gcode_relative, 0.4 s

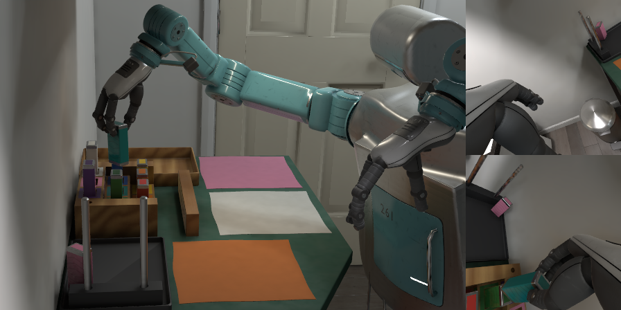R 605 -370 1017, 6 -20 -98, 94 34 -1, 19, tips 15 29 124, 21 63 125, 4 63 125. L 418 221 1043, 0 0 -100, -100 0 0, 96, tips 15 12 123, 21 -106 124, 4 -106 125. Base. Camera 1034 893 1416, -45 -83 -32, -88 47 4

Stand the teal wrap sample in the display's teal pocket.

T1 G91 G1 X-4.8 Y-17.8 Z-0.3 A-0.1 B-0.1 C-11.3 S3.9
